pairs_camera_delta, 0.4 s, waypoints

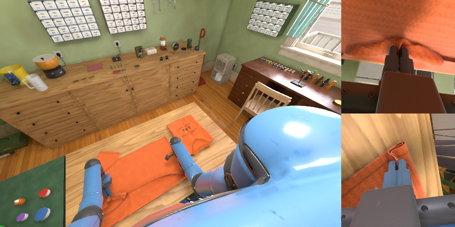R 98 398 869, 30 93 22, 21 16 -96, 4. L -382 504 765, 29 92 26, 88 -36 32, 7. Base. Head -29 49. Camera 947, 0 -66 -75

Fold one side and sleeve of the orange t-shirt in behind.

R: position x=-1 y=+1 z=+3 rotation rx=-4.0 ry=+1.4 rz=-1.4 grip=-3 | L: position x=-3 y=+0 z=+8 rotation rx=-3.2 ry=+1.2 rz=-1.1 grip=+1
